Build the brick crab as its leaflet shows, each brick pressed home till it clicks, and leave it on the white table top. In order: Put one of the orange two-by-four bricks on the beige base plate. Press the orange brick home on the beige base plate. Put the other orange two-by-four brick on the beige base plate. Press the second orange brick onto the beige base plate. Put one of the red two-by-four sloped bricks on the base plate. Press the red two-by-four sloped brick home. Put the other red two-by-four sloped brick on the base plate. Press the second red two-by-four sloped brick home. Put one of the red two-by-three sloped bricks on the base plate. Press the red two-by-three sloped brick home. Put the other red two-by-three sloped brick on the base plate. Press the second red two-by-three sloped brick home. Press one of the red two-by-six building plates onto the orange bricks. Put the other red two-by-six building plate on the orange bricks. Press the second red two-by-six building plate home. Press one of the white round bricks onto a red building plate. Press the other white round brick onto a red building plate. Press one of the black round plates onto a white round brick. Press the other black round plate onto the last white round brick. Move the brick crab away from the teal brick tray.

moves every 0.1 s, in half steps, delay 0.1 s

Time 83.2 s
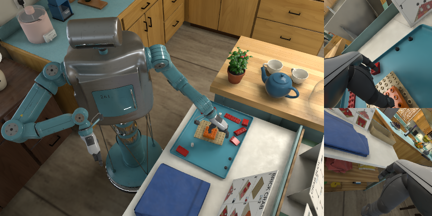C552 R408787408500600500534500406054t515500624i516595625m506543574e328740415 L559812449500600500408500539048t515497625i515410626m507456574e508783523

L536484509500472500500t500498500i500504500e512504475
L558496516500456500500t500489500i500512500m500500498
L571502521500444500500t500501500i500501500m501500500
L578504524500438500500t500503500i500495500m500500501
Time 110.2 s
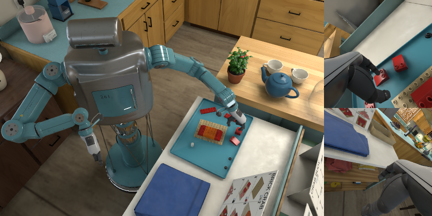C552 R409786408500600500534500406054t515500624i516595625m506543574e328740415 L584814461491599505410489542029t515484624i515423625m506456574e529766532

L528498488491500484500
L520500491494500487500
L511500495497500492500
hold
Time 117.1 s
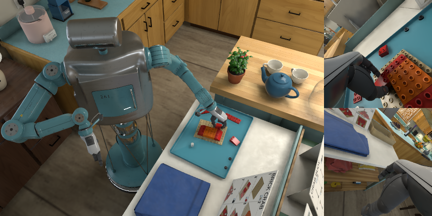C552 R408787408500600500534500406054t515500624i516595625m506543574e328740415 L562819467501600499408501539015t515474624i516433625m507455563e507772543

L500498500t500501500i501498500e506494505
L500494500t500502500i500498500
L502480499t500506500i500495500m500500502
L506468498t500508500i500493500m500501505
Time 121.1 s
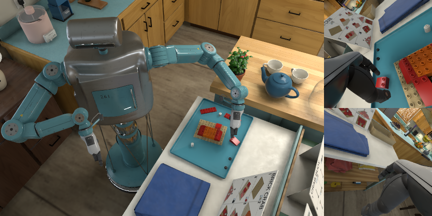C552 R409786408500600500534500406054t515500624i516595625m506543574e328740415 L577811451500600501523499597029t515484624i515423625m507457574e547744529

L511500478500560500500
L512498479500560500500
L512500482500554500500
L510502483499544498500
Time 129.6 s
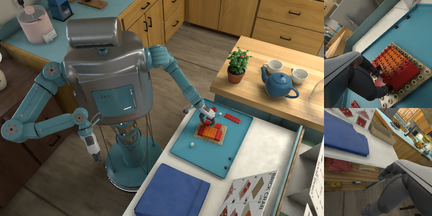C552 R408787408501600500534500406054t515500624i516595625m506543574e328740415 L547819472501600500408501538015t516474624i516434625m507455563e494771550

L500510500t502483496i502516495
L500506500t500494499i500506499
L500502500t500501500i499500500
L500500500t500501500i500499500
L500498500t500501500i500498500
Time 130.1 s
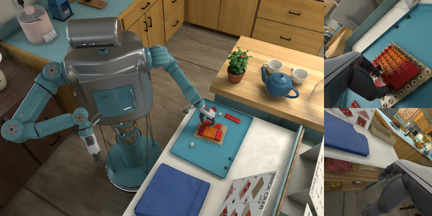C552 R409787408500600500534500406054t515500624i516595625m506543574e328740415 L547819472501600500408501538017t516476624i516433625m507455563e495771549

L500494500t500502500i500498500
L502480499t500505500i500494500m500501502
L504468499499500498500t500507500i500493500m500501505
L522472497497500492500i500494500m500502507e513494505
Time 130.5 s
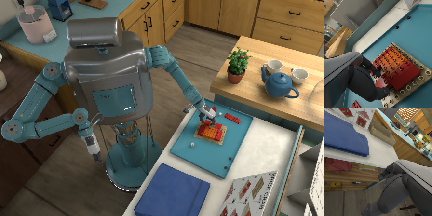C552 R409786408500600500534500406054t515500624i516595625m506543574e328740415 L547816472501600500408501538023t515479624i516428625m507455564e496770550

L538486495494500485500m499501507e511496502
L534502496495500486500m499500506e502500499
L519512499497500492500i500499500e493504497
L507516500498500497500
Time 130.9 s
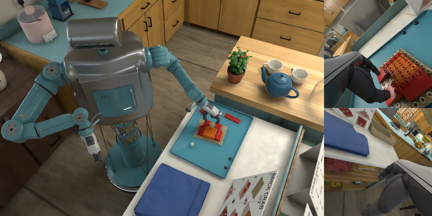C552 R409786408500600500534500406054t515500624i516595625m506543574e328740415 L553814471509600497408509538029t515484624i516424625m506457573e497770550

L501520502
L498520501
L498524504
L500524503
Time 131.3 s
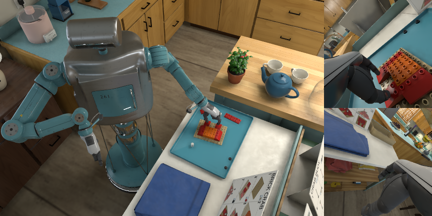C552 R408786408501600500534500406054t515500624i516595625m506543574e328740415 L554816471510599496408511538028t514483624i516423625m506456574e496771550

L500522503
L501516502
L502508499t503503502
L502500499
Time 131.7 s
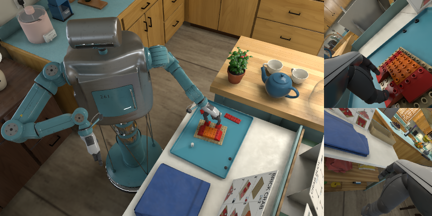C552 R408787408500600500534500406054t515500624i516595625m506543574e328740415 L554816472509600496408509538027t513482623i516423625m506456574e496771549

L502492499t504503502
L500486500
L500482500t501500500
L500488500t499499499
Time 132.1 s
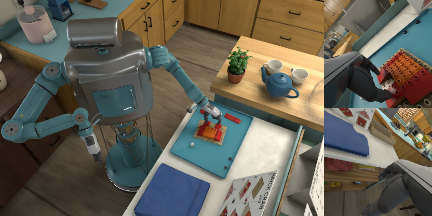C552 R408787408500600500534500406054t515500624i516595625m506543574e328740415 L554814471509599496408510538030t517485626i516423625m506456574e497770550

hold
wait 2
Lt499503500i499496501
Lt499511501i499486501
Lt500521500i500481500
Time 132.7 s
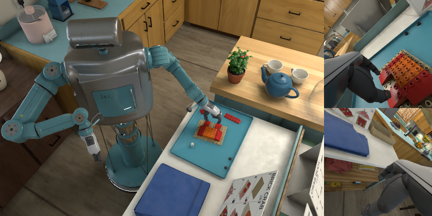C552 R409786408500600500534500406054t515500624i516595625m506543574e328740415 L554813471510599496408510538032t515486625i515420626m506456574e497770550

Lt500521499i500477497
Lt500518497
Lt500510498
hold
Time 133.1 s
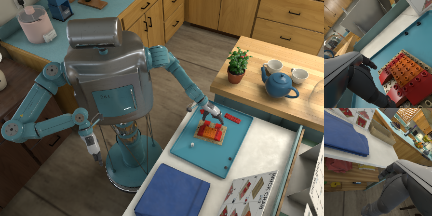C552 R409786408500600500534500406054t515500624i516595625m506543574e328740415 L554813471510599496408510538068t515509624i515396624m506456574e497770550

hold
hold
hold
L500488500t500497501i500509502
L503478500500496500500t500492501i501515502
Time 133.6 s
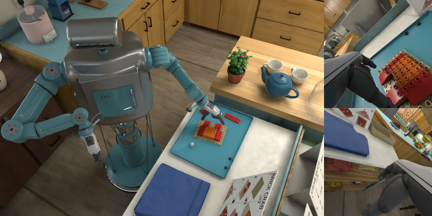C552 R409787408500600500534500406054t515500624i516595625m506543574e328740415 L554813471509599496408510538072t515512623i515395623m506456574e497770550

L513484505500484500500t500489501i500517496
L523496508500470503500t500488500i500513491
L532504511500460503500t500490498i501511484e504532461
L536506514500454503500t500489492i501510487
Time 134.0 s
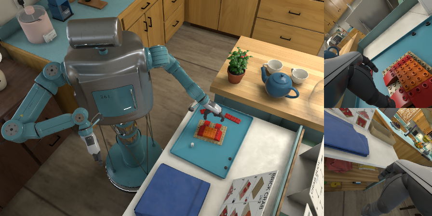C552 R409787408500600500534500406054t515500624i516595625m506543574e328740415 L557810473509600497403509524048t515499624i515416618m506456574e497775545

L539506514500452503500t500487483i501510492
L540506516500450503500t500490485i501510498
L540506516501450502500t501490490i501505500
L538508515501450502500t501490497i501505500
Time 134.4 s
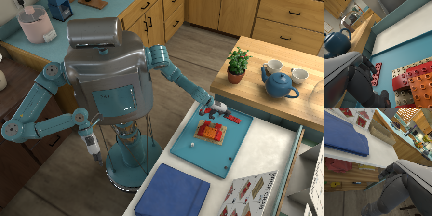C552 R409787408500600500534500406054t515500624i516595625m506543574e328740415 L566812476507600499401507488027t516484608i517429608m506456574e499782532

L539506514500450503500t501491499i500501500e524518444
L540506516500452503500t500499499i501506498e530514445
L540506516501452502500t500503500i500501500e531512444
L539508517500450503500t500498500i500501500e530508442
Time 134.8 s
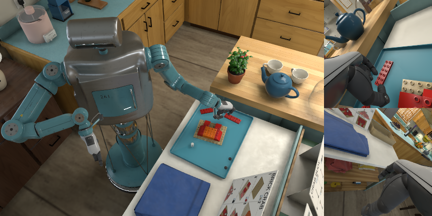C552 R409787408500600500534500406054t515500624i516595625m506543574e328740415 L574813479505600501412505453017t517477606i518434607m506456574e504786520

L539506514500452503500
L536506514500454503500t501495500
L531508513501462502500t500496498i500505498m500500499
L524510510501470502500t500499500i500499500m500500501
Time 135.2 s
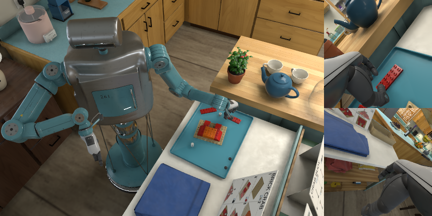C552 R409786408500600500534500406054t515500624i516595625m506543574e328740415 L582815482502600502433503426014t517474607i517433608m506456574e511786509

L513516505500482500500i500499500
L506518501
L500514500
hold
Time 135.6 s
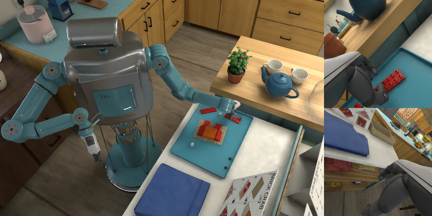C552 R409787408500600500534500406054t515500624i516595625m506543574e328740415 L584818483502600502442502419013t517473607i517433607m506456574e512786506

hold
hold
L500510500
L500520500
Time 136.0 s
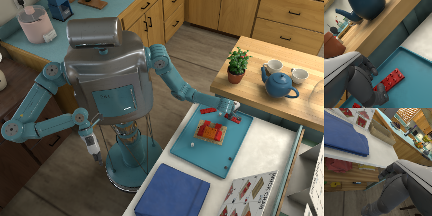C552 R409787408500600500534500406054t515500624i516595625m506543574e328740415 L584819483502600502441503419013t517473607i517433607m506456575e511786506

L500526500
L500526500
L500522500
L500518500
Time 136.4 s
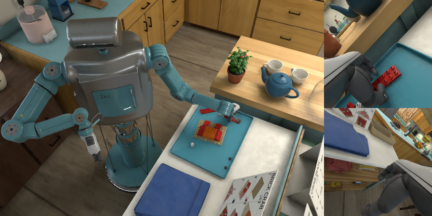C552 R409787408500600500534500406054t515500624i516595625m506543574e328740415 L584824483502600502441503419013t517473607i517433607m506456575e510786506

L500510500
L500504500
L500502500
hold
Lt501497500i500502500
Lt501495500i500504500
hold
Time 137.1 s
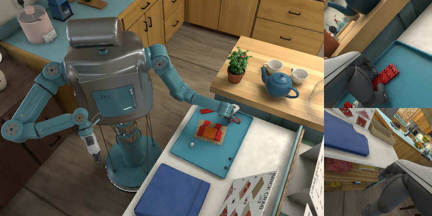C552 R408787408500600500534500406054t515500624i516595625m506543574e328740415 L584826483502600502441503419012t517472606i518434607m506456575e510787506

Li500504500
Lt500503500i500500501
Lt500500499i500503499m500500499
Lt500496497i501506497m500500497
Lt500493497i501507496
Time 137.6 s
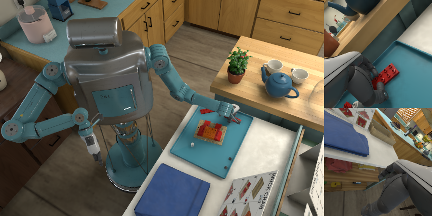C552 R409787408500600500534500406054t515500624i516595625m506543574e328740415 L584826483502600502441503419008t517470606i518437607m506457573e510787506

Li501507498m500500497
Lt501496499i501505499m500500497
Lt501497499i501504499m500500497
Lm500500497
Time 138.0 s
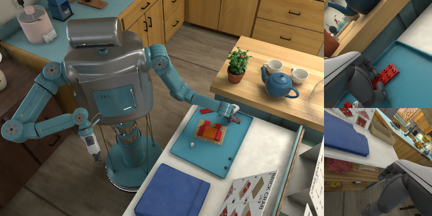C552 R408787408500600500534500406054t515500624i516595625m506543574e328740415 L584826483502600502441503419007t518469606i518438608m506456569e510787506

Lt501495498i501505497m500500497
Li501506497m500500497
Lt500494497i501507496m500500497
L500500500t500493497i501508496m500500497
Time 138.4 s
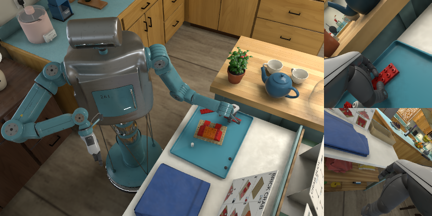C552 R408787408500600500534500406054t515500624i516595625m506543574e328740415 L584826483502600502441503419007t518469606i518437608m506456565e510787506

L500488500m500499498
L500474500t501493497m500499498
L502466499500502500500t501496498i501505498
L499468498501504502500e511496509
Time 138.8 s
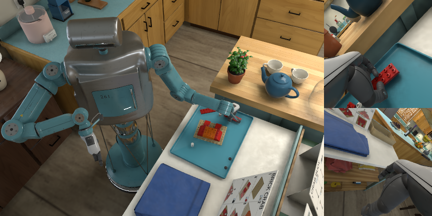C552 R409787408500600500534500406054t515500624i516595625m506543574e328740415 L584821483502600502441503419008t518469606i518438608m506455563e511786506

L495474496501510502500
L491480494500518500500m500500501
L486488488500534500500t500497498
L478496483500550500500
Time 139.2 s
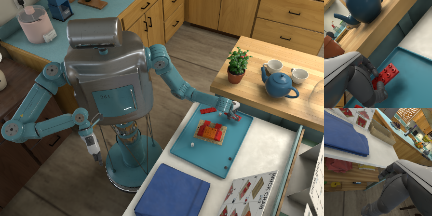C552 R409787408500600500534500406054t515500624i516595625m506543574e328740415 L583817482502600502430503429008t518469606i518438608m506455563e510786510

L473498480500558500500
L472498478500562500500t500496498e478490567
L471498476498564501500t500495498i501506498e484482568
L471498476498566501500t500494497i501507497m500500499e487478568
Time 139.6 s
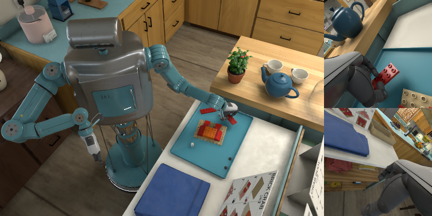C552 R409786408500600500534500406054t515500624i516595625m506543574e328740415 L577816477502600501406503467008t518469606i518438608m506455564e506784523

L472498478498564501500t500493497
L472498478500564500500i501508496
L474496477500564500500t501491496i502509496
L474496477498566501500
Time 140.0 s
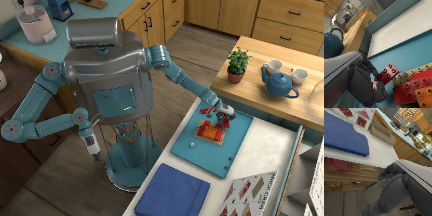C552 R409787408500600500534500406054t515500624i516595625m506543574e328740415 L571816472503600501401503514008t518469607i518438608m506455563e505778536

L472498478498564501500e520452557
L472498478498564501500t500491496
L472498478498564501500
L474498477498564501500
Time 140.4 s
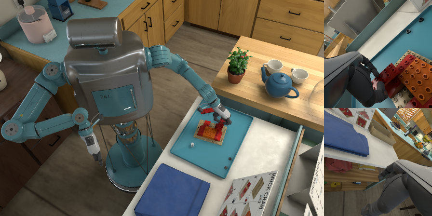C552 R409786408500600500534500406054t515500624i516595625m506543574e328740415 L565815467502600499418502558008t518469607i518438608m506455563e510768547

L474498477498564501500
L474498477498566501500
L474498477498566501500
L474498477500564503500e557448497
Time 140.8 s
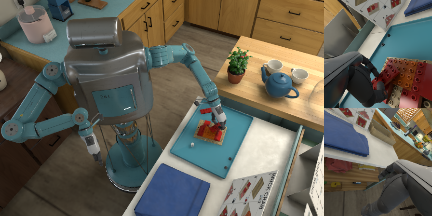C552 R409787408500600500534500406054t515500624i516595625m506543574e328740415 L559815462502600498454503589008t518469607i518438608m506455563e522754552

L474498477500564503500e537480486
L474496477498564501500e527498479
L473496475500564500500e536490475
L473496475500564500500e546482468
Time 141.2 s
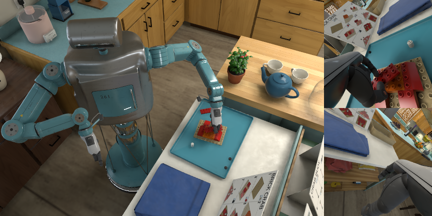C552 R408786408500600500534500406054t515500624i516595625m506543574e328740415 L553814457500600498499502600008t518469607i518438608m506455563e530751547

L475498478500560500500t500492496i501508496
L479498481498552501500t500493497
L485508489498534501500t500494497i501507497
L492516496500518500500
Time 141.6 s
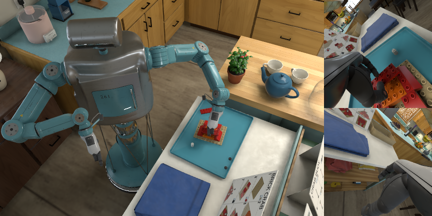C552 R409787408500600500534500406054t515500624i516595625m506543574e328740415 L548814454499600497535503594008t517469607i518438608m506455563e537748541

L497514500
hold
hold
Lt500493497i501507496
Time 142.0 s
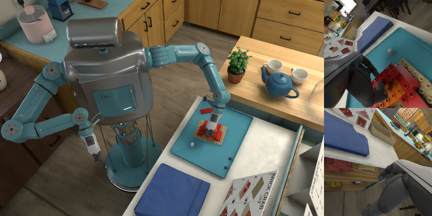C552 R409787408500600500534500406054t515500624i516595625m506543574e328740415 L548816453499600498538503592008t518469607i518438608m506455563e538749540

hold
L500504497500502500500
L500510497498504501500i502508496
L502510499498504501500t501492496
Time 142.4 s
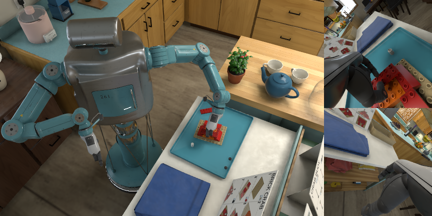C552 R409787408500600500534500406054t515500624i516595625m506543574e328740415 L548817453498600497539503592008t517469607i518438608m506455563e538750539

L500510500
hold
Li501509496
Lt500491496i501510495
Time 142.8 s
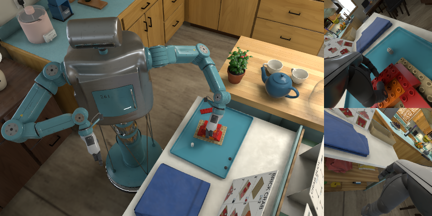C552 R409786408500600500534500406054t515500624i516595625m506543574e328740415 L548818453498600497540504592008t518469607i518438608m506455563e538750539

hold
Lt501491496
L501502502501500502500
hold
